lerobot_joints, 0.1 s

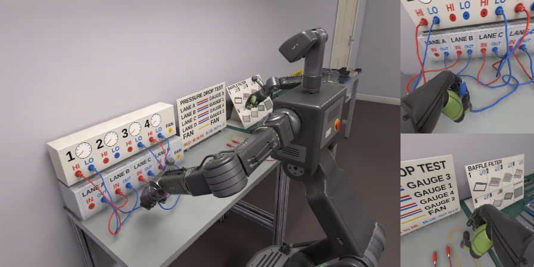R joints 84 79 -87 125 50 -62 114, 491 -303 189, 35 46 -81, 72 -69 -9, 4, tips 17 33 107, 18 61 108, 6 43 74, -10 40 66, -22 39 59. L joints 70 100 -97 104 101 -23 23, 387 468 61, 8 -45 -89, -94 -33 8, 0, tips 17 -42 105, 19 -52 108, 6 -45 63, -10 -43 56, -22 -42 51. Torso joints 425. Base. Camera -333 972 738, 62 -66 -42, -74 -66 -6
{"right_j1.pos": 84.5, "right_j2.pos": 78.8, "right_j3.pos": -86.9, "right_j4.pos": 124.8, "right_j5.pos": 49.8, "right_j6.pos": -61.6, "right_j7.pos": 113.9, "right_grip.pos": 5, "right_thumb_x.pos": 17.4, "right_thumb_y.pos": 32.9, "right_thumb_z.pos": 106.7, "right_index_x.pos": 18.1, "right_index_y.pos": 61.4, "right_index_z.pos": 108.4, "right_middle_x.pos": 6.2, "right_middle_y.pos": 43.0, "right_middle_z.pos": 74.4, "right_ring_x.pos": -9.7, "right_ring_y.pos": 39.9, "right_ring_z.pos": 65.8, "right_little_x.pos": -21.5, "right_little_y.pos": 39.0, "right_little_z.pos": 59.3, "left_j1.pos": 69.5, "left_j2.pos": 99.7, "left_j3.pos": -97.3, "left_j4.pos": 104.1, "left_j5.pos": 101.4, "left_j6.pos": -22.9, "left_j7.pos": 23.0, "left_grip.pos": 0, "left_thumb_x.pos": 17.3, "left_thumb_y.pos": -41.9, "left_thumb_z.pos": 105.3, "left_index_x.pos": 19.1, "left_index_y.pos": -52.1, "left_index_z.pos": 107.6, "left_middle_x.pos": 6.4, "left_middle_y.pos": -45.5, "left_middle_z.pos": 62.5, "left_ring_x.pos": -10.5, "left_ring_y.pos": -42.7, "left_ring_z.pos": 55.8, "left_little_x.pos": -21.8, "left_little_y.pos": -41.6, "left_little_z.pos": 50.9, "t1.pos": 425.2, "forward.pos": 0.0, "left.pos": 0.0, "turn_left.pos": 0.0}

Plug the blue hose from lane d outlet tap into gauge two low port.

{"right_j1.pos": 84.5, "right_j2.pos": 78.8, "right_j3.pos": -86.9, "right_j4.pos": 124.7, "right_j5.pos": 49.8, "right_j6.pos": -61.6, "right_j7.pos": 114.0, "right_grip.pos": 5, "right_thumb_x.pos": 17.3, "right_thumb_y.pos": 32.7, "right_thumb_z.pos": 106.7, "right_index_x.pos": 18.0, "right_index_y.pos": 61.3, "right_index_z.pos": 108.4, "right_middle_x.pos": 6.1, "right_middle_y.pos": 43.1, "right_middle_z.pos": 74.6, "right_ring_x.pos": -9.8, "right_ring_y.pos": 39.9, "right_ring_z.pos": 65.8, "right_little_x.pos": -21.4, "right_little_y.pos": 39.0, "right_little_z.pos": 59.1, "left_j1.pos": 73.7, "left_j2.pos": 99.2, "left_j3.pos": -103.0, "left_j4.pos": 100.5, "left_j5.pos": 123.4, "left_j6.pos": -26.8, "left_j7.pos": -9.2, "left_grip.pos": 0, "left_thumb_x.pos": 18.3, "left_thumb_y.pos": -46.9, "left_thumb_z.pos": 103.3, "left_index_x.pos": 20.6, "left_index_y.pos": -46.4, "left_index_z.pos": 103.7, "left_middle_x.pos": 6.4, "left_middle_y.pos": -45.0, "left_middle_z.pos": 63.1, "left_ring_x.pos": -10.7, "left_ring_y.pos": -43.0, "left_ring_z.pos": 55.6, "left_little_x.pos": -21.4, "left_little_y.pos": -41.5, "left_little_z.pos": 50.9, "t1.pos": 425.2, "forward.pos": 0.1, "left.pos": 0.0, "turn_left.pos": 0.0}
